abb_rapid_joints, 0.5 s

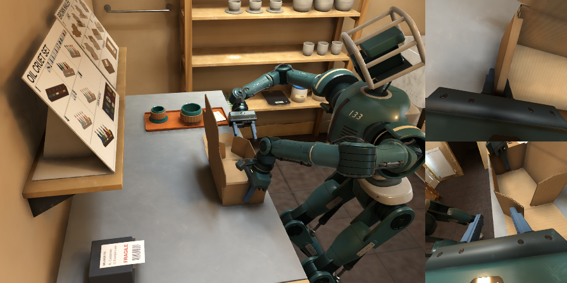R joints 61 70 -70 106 -40 58 -78, 417 -172 918, -1 90 -44, 100 2 1, 60. L joints 116 31 -124 109 -94 60 79, 492 131 885, 33 1 -95, 4 -100 0, 9. Torso joints 315. Base. Camera 779 1032 1728, -15 -82 -55, -99 16 3
T_ROB_R: MoveAbsJ [61.4,69.6,-70.1,105.8,-39.9,57.7,-77.9], vmax, fine, tool0;
T_ROB_R: g_MoveTo 59.6;
T_ROB_L: MoveAbsJ [116.5,31.0,-124.1,108.7,-93.9,60.1,79.0], vmax, fine, tool0;
T_ROB_L: g_MoveTo 8.9;
Set_torso [314.9];
Set_base [0.0,0.0,0.0];

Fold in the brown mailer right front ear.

T_ROB_R: MoveAbsJ [64.2,59.2,-72.3,106.6,-48.1,50.3,-67.4], vmax, fine, tool0;
T_ROB_R: g_MoveTo 42.6;
T_ROB_L: MoveAbsJ [116.3,31.0,-124.5,109.2,-95.3,59.5,79.8], vmax, fine, tool0;
T_ROB_L: g_MoveTo 0.0;
Set_base [0.0,0.1,0.0];
